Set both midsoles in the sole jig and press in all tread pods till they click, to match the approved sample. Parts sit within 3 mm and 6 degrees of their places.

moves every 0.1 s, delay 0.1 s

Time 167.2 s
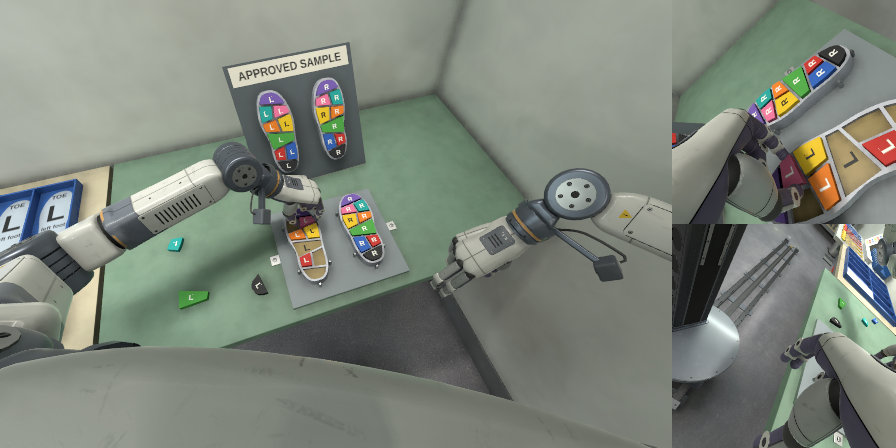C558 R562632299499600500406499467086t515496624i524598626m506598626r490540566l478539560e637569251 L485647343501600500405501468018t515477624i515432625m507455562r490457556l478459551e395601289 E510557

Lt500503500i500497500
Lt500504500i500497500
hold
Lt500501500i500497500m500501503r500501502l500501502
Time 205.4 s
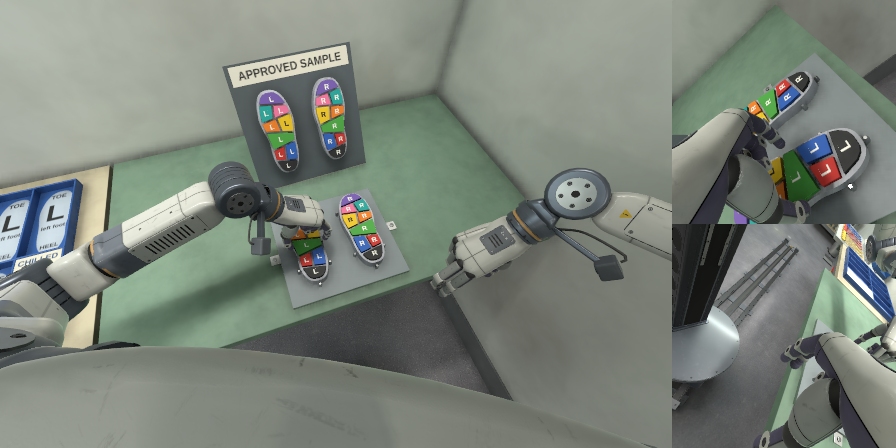C558 R562631299499600500406499466086t515496624i524598626m506598626r490540566l478539560e637569251 L487644327500600500405500468043t515493624i515414626m507457573r490459563l479461558e394606280 E510557

L517501509503500494500m500500501r500500502l501500501
L512507506502500496500r500500502
L505512502501500498500
L500514500
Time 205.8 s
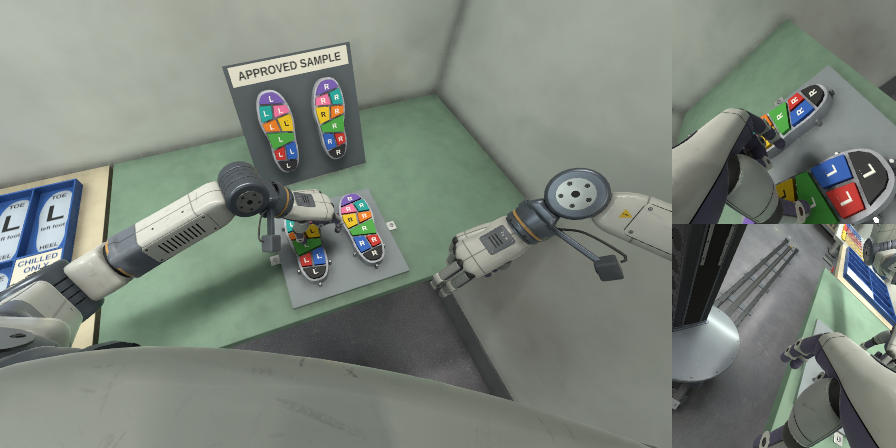C558 R562631299499600500406499466086t515496624i524598626m506598626r490540566l478539560e637569251 L494644331508600503406509468044t515494624i515414626m507456574r490459565l479461559e398610281 E510557

L499519499
L498520500
L498519500t500497501
hold
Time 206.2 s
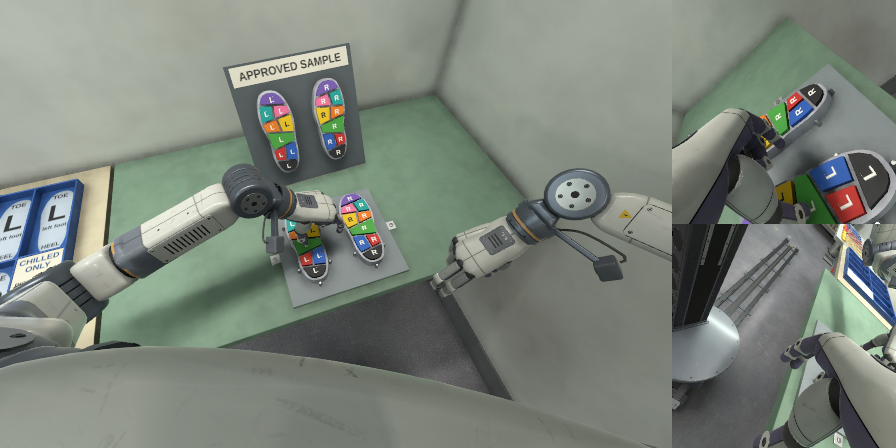C558 R562632299499600500406499466086t515496624i524598626m506598626r490540566l478539560e637569253 L494645332507600504405508468045t515495624i515414626m507456574r490459566l479461560e398610282 E510557

Lt500496501
hold
L498507499t500495501
L497494499t500498501i500497500
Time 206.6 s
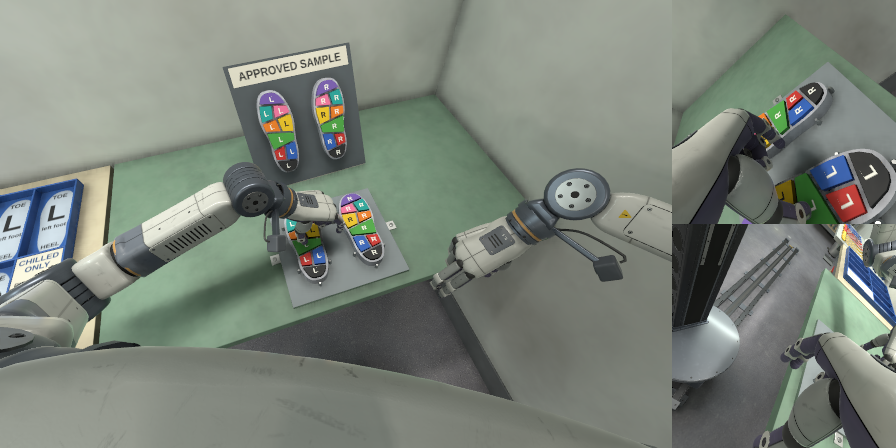C558 R562632299499600500406499466086t515496624i524598626m506598626r490540566l478539560e637569252 L494645332505600503405506468044t515494624i515414626m507456574r490459566l479461560e399610283 E510557

L493483499t500500501
L486476497500500498500t500503500
L472475493500500500500t500503500
L458476491500500502500
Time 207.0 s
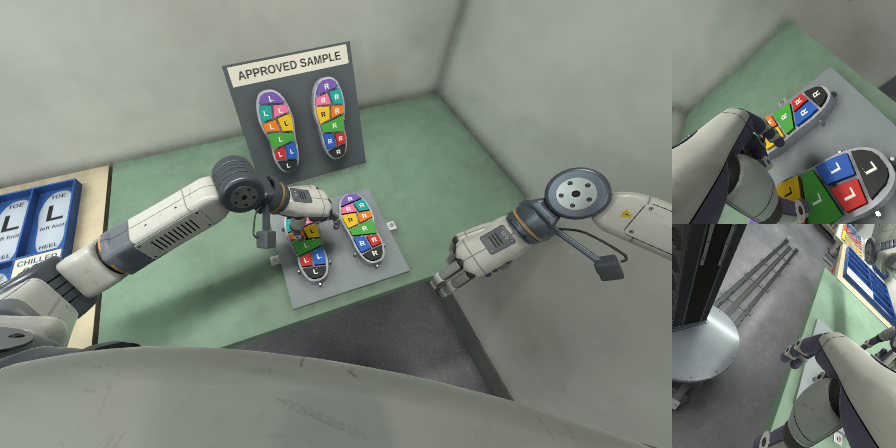C558 R562631299499600500406499466086t515496624i524598626m506598626r490540566l478539560e637569251 L489638330507600503405508468045t515494625i515411626m507456574r490459566l479461560e392604280 E510557

L449479491499500502500
L446480491499500502500
L447481490499500503500
L448482490498500503500
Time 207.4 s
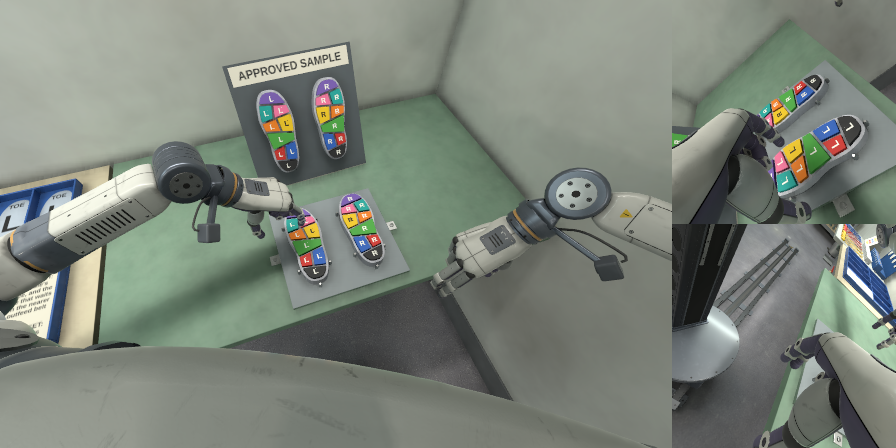C558 R562631298499600500406499467086t515496624i524598626m506598626r490540566l478539560e637569251 L471630326505600502405505468047t515495625i515411626m507456574r490459566l479461560e378590273 E510557

L452484491498500502500
L457485493499500502500
L469489495
L479493497499500502500
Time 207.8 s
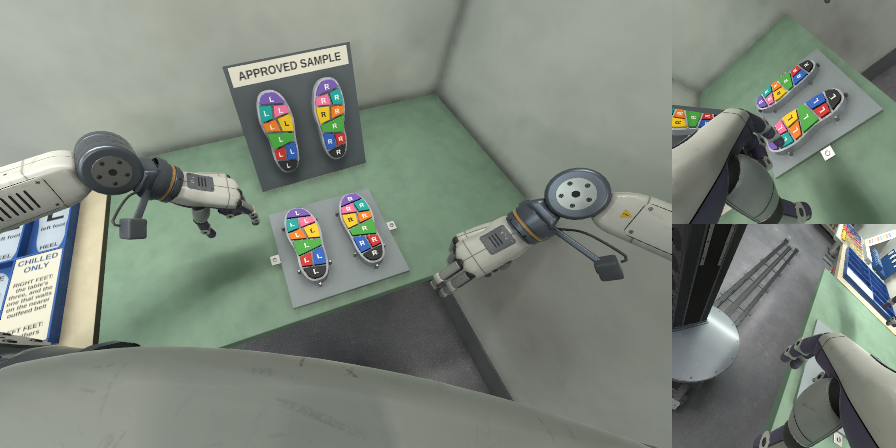C558 R562631299499600500406499467086t515496624i524598626m506598626r490540566l478539560e637569251 L448622322501600501405501468047t515495625i515411626m507456574r490459566l479461560e365554263 E510557

L490497498
hold
L499500500
hold
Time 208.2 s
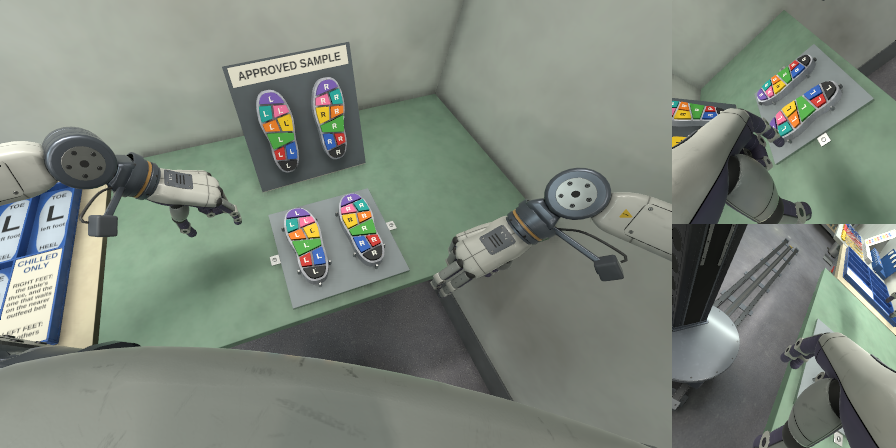C558 R562631299499600500406499467086t515496624i524598626m506598626r490540566l478539560e637569251 L444620321500600500405500468047t515495625i515411626m507456574r490459566l479461560e364549262 E510557

hold
hold
hold
hold
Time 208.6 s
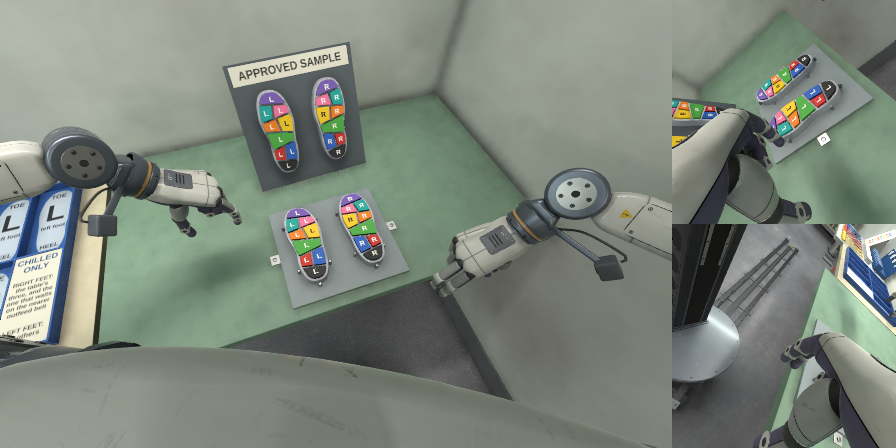C558 R562631299499600500406499466086t515496624i524598626m506598626r490540566l478539560e637569251 L444620321499600500405500468047t515495625i515411626m507456574r490459566l479461560e364549262 E510557

hold
hold
hold
hold
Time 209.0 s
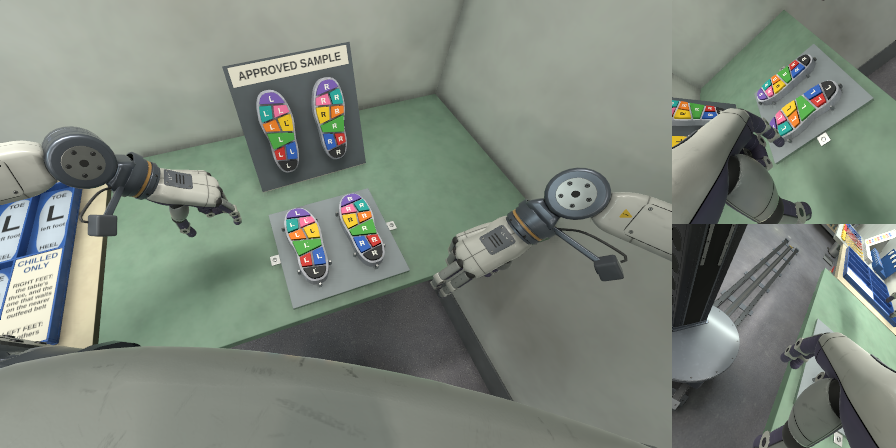C558 R562631299499600500406499466086t515496624i524598626m506598626r490540566l478539560e637569251 L444620321499600500405500468047t515495625i515411626m507456574r490459566l479461560e364549262 E510557

done
